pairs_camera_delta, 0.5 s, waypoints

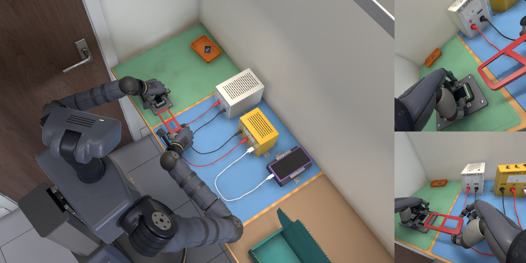R -86 -7 1600, -37 -24 90, 85 -49 22, 29, tips 15 17 125, 15 76 125, 6 45 63, -10 43 56, -22 41 51. L -165 -134 1718, 1 42 91, -84 50 -22, 17, tips 17 -24 107, 17 -67 107, 6 -45 63, -10 -43 56, -22 -42 51. Base. Camera 2372, 0 -42 -91

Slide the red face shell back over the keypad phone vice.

R: position x=+0 y=+0 z=+0 grip=-15 thumb thumb_x=+1 thumb_y=+22 thumb_z=-4 index index_x=+2 index_y=-22 index_z=-5 middle middle_x=+0 middle_y=+0 middle_z=+0 ring ring_x=+0 ring_y=-1 ring_z=+0 little little_x=+1 little_y=+0 little_z=+0 | L: position x=+0 y=+1 z=+1 rotation rx=-0.1 ry=-0.1 rz=+0.1 grip=+8 thumb thumb_x=-1 thumb_y=+4 thumb_z=+0 index index_x=-1 index_y=-6 index_z=+0 middle middle_x=+0 middle_y=+1 middle_z=+1 ring ring_x=+0 ring_y=+1 ring_z=+0 little little_x=+0 little_y=+0 little_z=+0 | base forward=+0 left=+0 turn_left=+0.0
